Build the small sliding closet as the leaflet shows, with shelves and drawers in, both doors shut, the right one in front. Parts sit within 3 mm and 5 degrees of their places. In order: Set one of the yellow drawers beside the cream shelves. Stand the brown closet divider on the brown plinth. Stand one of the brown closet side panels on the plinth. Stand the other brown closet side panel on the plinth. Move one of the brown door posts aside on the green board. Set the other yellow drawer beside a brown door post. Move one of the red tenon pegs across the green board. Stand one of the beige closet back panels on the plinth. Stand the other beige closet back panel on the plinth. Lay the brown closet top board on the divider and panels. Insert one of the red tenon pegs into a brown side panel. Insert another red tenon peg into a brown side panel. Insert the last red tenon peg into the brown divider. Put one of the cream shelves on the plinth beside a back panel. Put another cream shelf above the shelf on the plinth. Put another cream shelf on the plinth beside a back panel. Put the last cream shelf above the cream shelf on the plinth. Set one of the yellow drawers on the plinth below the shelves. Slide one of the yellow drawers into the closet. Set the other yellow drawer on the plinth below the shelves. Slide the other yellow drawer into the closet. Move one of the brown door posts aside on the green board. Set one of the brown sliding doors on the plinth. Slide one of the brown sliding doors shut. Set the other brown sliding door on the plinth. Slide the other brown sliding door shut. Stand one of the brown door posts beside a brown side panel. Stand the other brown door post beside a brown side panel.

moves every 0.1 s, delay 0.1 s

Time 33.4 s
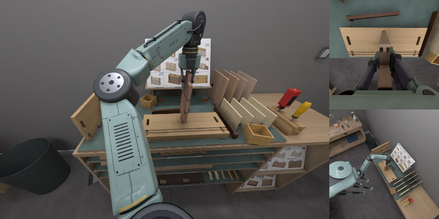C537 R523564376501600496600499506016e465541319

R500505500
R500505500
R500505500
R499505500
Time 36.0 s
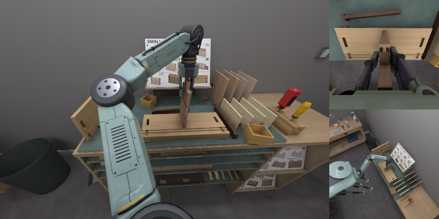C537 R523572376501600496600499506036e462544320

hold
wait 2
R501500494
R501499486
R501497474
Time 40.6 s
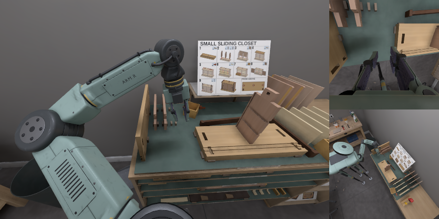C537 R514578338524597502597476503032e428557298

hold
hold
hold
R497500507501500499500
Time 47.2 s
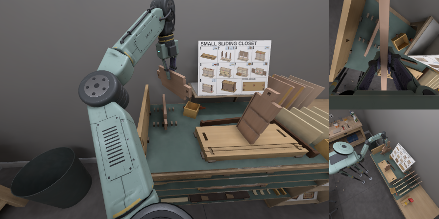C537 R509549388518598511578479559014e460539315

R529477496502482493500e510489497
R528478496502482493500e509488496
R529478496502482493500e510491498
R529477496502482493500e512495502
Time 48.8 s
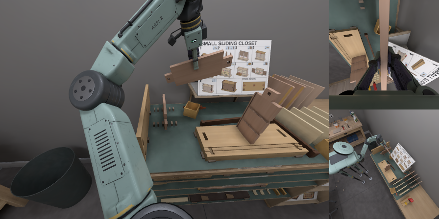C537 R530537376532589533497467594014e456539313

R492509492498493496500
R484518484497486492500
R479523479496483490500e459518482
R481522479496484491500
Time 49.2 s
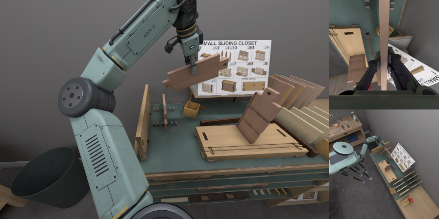C537 R525543371534587535479471593014e445544309

R482523480495483491500
R481521481495483491500
R480517483494483492500
R480513485494484493500e479507479
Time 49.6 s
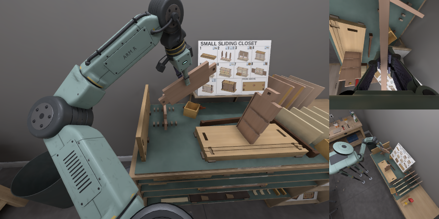C537 R517553362536585539450483585014e432551300

R480509488493483495500
R480507491493483496500
R485508495492482497500
R491512499491482499500
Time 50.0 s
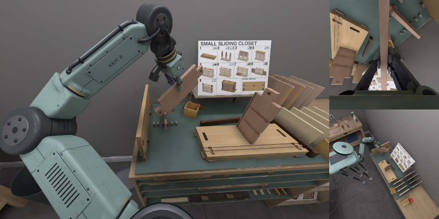C537 R510556359532587538432493573014e427551293

R498518504490483501500
R504522508490483502500e511494511
R509525511491484502500e515500520
R512527512490484503500
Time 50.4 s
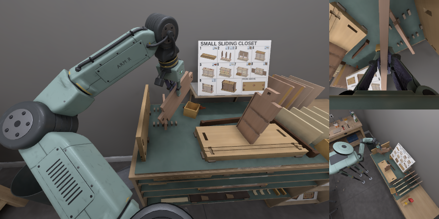C537 R511565362521592532416501554014e431549297

R513528512490483503500
R513527511490483503500
R512527512491484503500
R512527512491484503500
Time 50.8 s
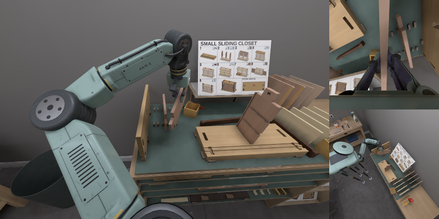C537 R517578368509598520404503529014e439547306

R512527512490484503500e522509524
R513528511490483502500e522515526
R512528511491484502500
R511525510492486503500
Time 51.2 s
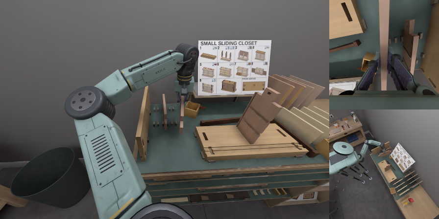C537 R521589372503600508400503507014e449551316

R509523508493489502500
R506521506495492501500
R503518503498495501500
R501515501
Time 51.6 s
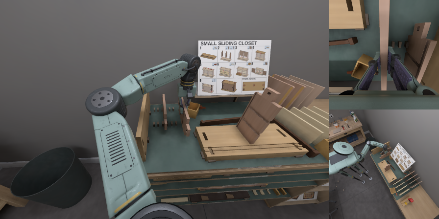C537 R524598375500600500400500494014e454555321

R500510500500500500500
R500506500
R500502500
hold
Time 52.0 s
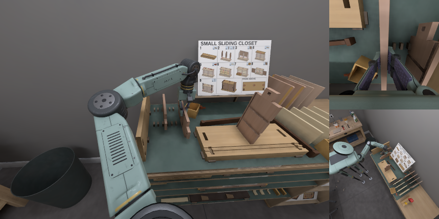C537 R524602375500600500400500494014e454557321

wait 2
R500500500
R500501500e500497499
R500503500
R500503499
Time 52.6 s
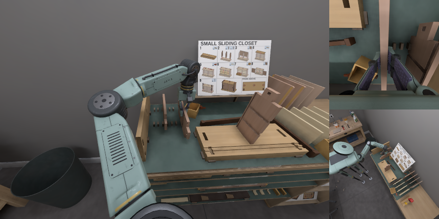C537 R524602375500600500400500494014e453556321

R500504499
R500503500
R500499500
hold
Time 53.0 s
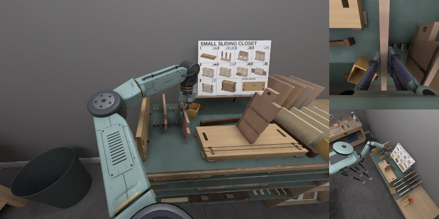C537 R524603375500600500400500494014e453557321

hold
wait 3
R501500500500500500518
hold
hold
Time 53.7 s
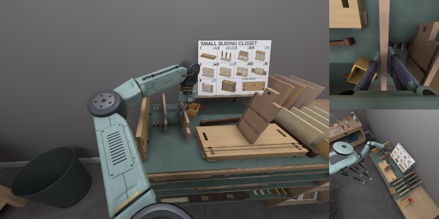C537 R524603375500600500400500494016e453557321

hold
hold
hold
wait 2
R500493500
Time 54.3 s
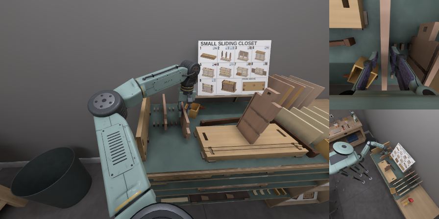C537 R524603375500600500400500494032e453557321

R499485500500500500508
R499474500500501500500
R499468499501503499500
R498471498503508499500e499487494
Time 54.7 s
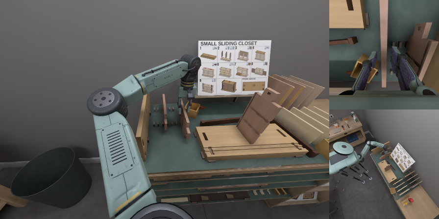C537 R524594375501600500400501496040e454553320

R495478498504513498500e493491492
R495484498505517498500
R495488497505518498500
R495488497505518498500
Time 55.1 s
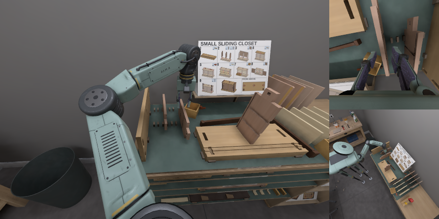C537 R522585373505600508402503522040e451551317

R495488497505518497500
R495488497505518497500
R495489497505518497500e488503493
R495489497505517498500
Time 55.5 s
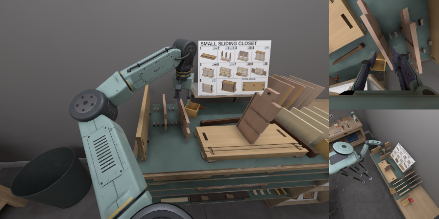C537 R520581372511599513410504544040e446553315

R495489497505515498500
R496492498504512498500
R498495499502508499500
hold
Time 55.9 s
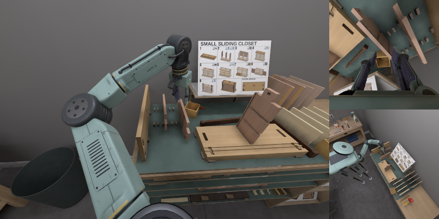C537 R518577371516597516420503560040e442555313

hold
hold
hold
B497497500
B491491500
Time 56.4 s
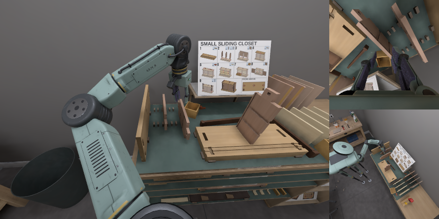C537 R519577371516597516420503560040e443555313

B483484500
B477478500
B471473500
B467469500
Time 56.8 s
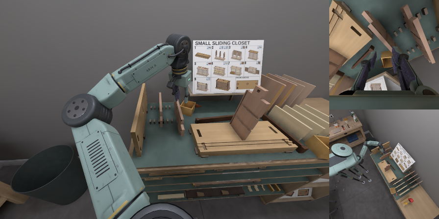C537 R518577371516597516420503560040e441555314

B463465500
B459461500
B457459500
B455457501
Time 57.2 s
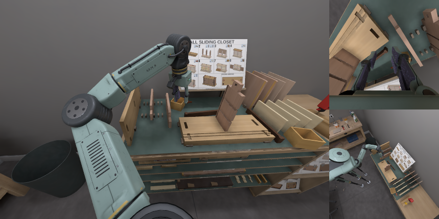C537 R518577371516597516420503560040e443555313

B456458501
B456459500
B459461500
B462464500
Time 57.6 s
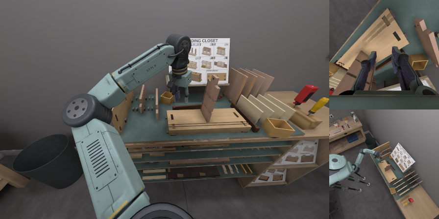C537 R518577372516597516420503560040e442555313

B465467500
B470472500
B476478500
B482483500
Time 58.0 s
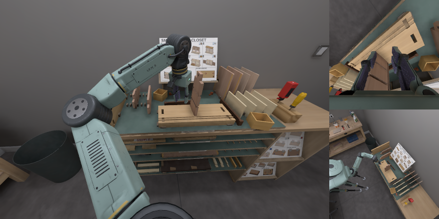C537 R518577371516597516420503560040e442555313

B489489500
hold
hold
hold
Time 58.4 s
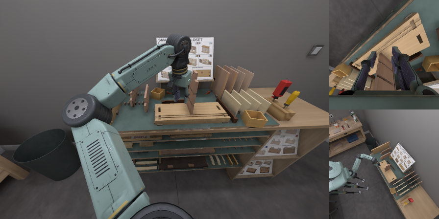C537 R518577371516597516420503560040e443555313

hold
hold
R496503501501502501500
R491507503503505503500
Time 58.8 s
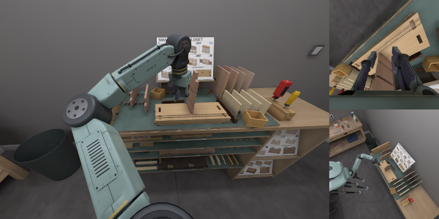C537 R518578372515597516421502561040e442555313

R483512506505508505500
R476516508506511507500
R472520509508514508500
R471521509509515509500e481511486
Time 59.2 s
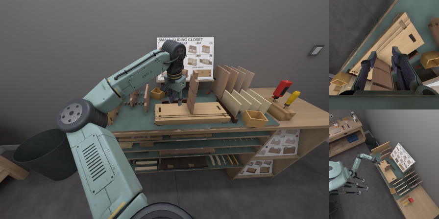C537 R509584375509597523431490572040e437560310

R470521509509515509500e481510485
R471518508508514509500
R471516508508514510500
R472513506508514510500
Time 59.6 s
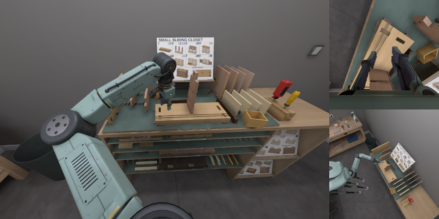C537 R496592378502594534451472582040e429565304

R473508505508514511500
R473504504508513512500e486500481
R475500503508513512500
R476498501508513512500
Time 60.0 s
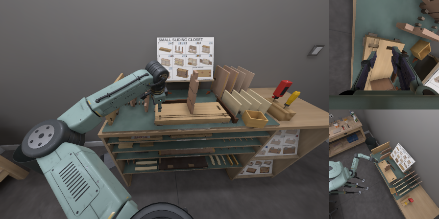C537 R485594380495589545474456586040e423566296

R477498501507513513500
R479498501507511513500
R482499502507511513500
R485501502507511514500
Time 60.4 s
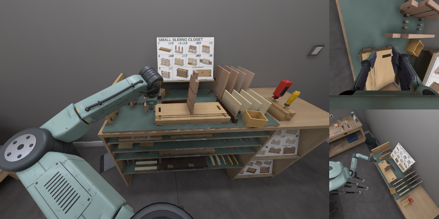C537 R475593381487581557502443582040e418566289

R489503502507511515500
R492504502507510515500e495495488
R495505502507509515500e497494491
R496505503507509515500e497495492
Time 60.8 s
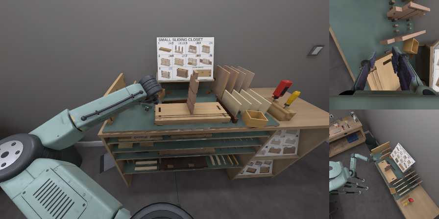C537 R472595382478571567527438574040e416565284

R496506503507510516500
R496505503507510516500
R496505502507509515500
R497505502507509515500
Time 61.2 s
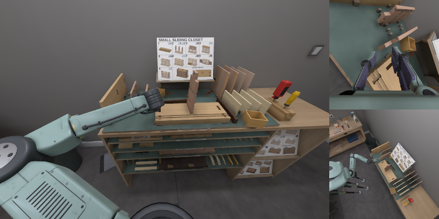C537 R471598383474558577550440563040e415564281

R497506503507509515500
R497506503507509516500
R497506502506510516500
R497505502506510515500
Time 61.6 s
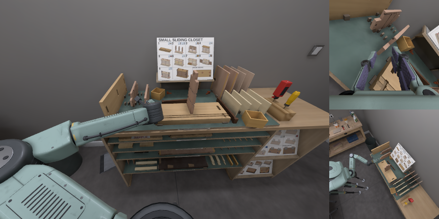C537 R470600384473546585569448550040e414564278

R497505502507509515500
R497506503507509515500
R497506503507509516500
R496505502507509515500
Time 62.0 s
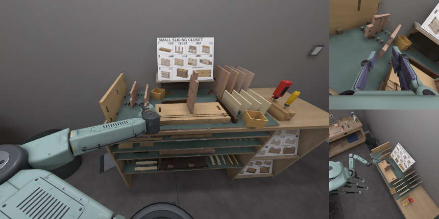C537 R468602385476529593587463534040e413565275

R497505502507510515500
R498506502507510516500e497502491
R498506502507509516500
R498505502506509515500
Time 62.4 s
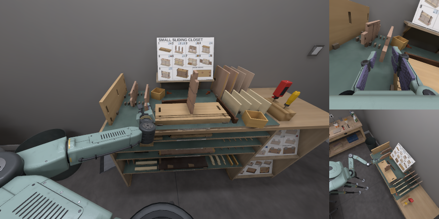C537 R467604386484517597596480520040e411566271

R497505503506509514500
R497505502506509514500
R498505501505507511500
R499503501503504506500
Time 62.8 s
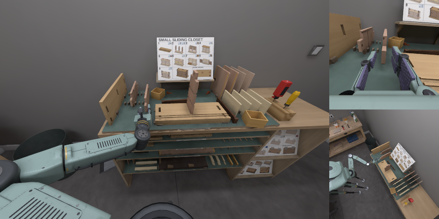C537 R466607387494506600600498506040e410569267

hold
hold
R500500500500500500500
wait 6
R499500500
hold
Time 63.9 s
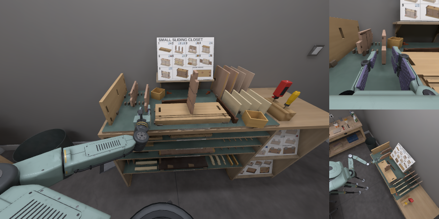C537 R466607387494505600600500506040e410570267

hold
hold
R500500505
R499500511
R499501520
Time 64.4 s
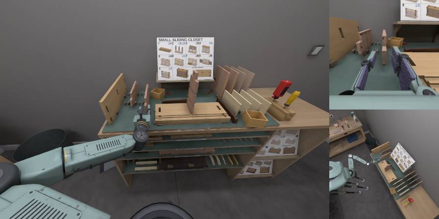C537 R466607390494505600600500506040e410570268

R498502528
R498503534
R498503537500500501500
R498502534
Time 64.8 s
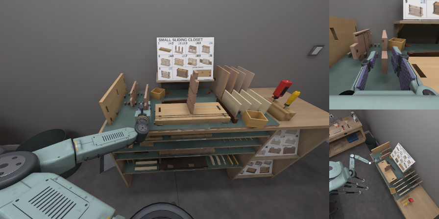C537 R465608404494505600600500506040e413572278

R498502530
R499501523
R499501518
R499501511
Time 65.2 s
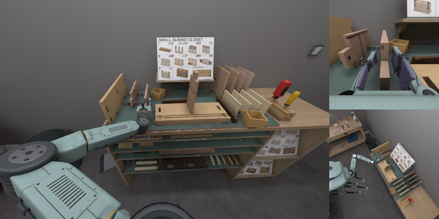C537 R464608413494505600600501506040e415574285

R500501506
R500500503
hold
R500500500
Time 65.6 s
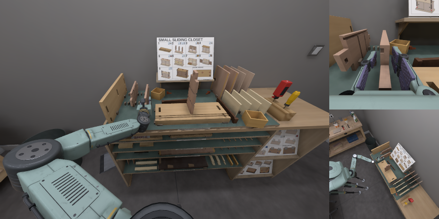C537 R464608415494505600600501506040e416574286

R500500500500500500460
hold
R500500500
hold
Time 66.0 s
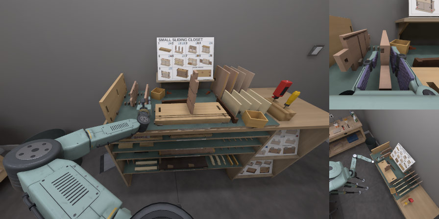C537 R464608415494505600600501506021e416574286

hold
hold
hold
hold
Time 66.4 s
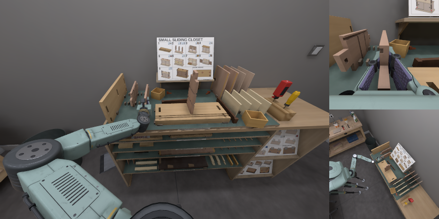C537 R464608415494505600600500506014e416574286

hold
hold
R500494499
R500486498
R502473494502499498500e500483494
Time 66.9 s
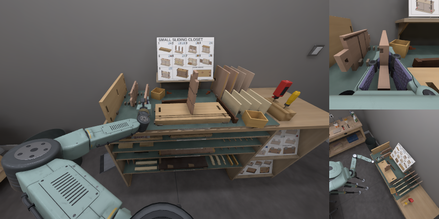C537 R464606415494506600600500506014e416572286

R505463490505499495500e499482491
R510455485507498490500e497488489
R513451482509497487500
R514450479511497485500
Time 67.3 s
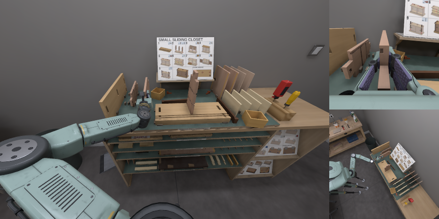C537 R469586408491497600598484509014e415566282

R514449479511497484500
R514449479511497485500
R515449479511496485500
R515448478512496484500e503499507
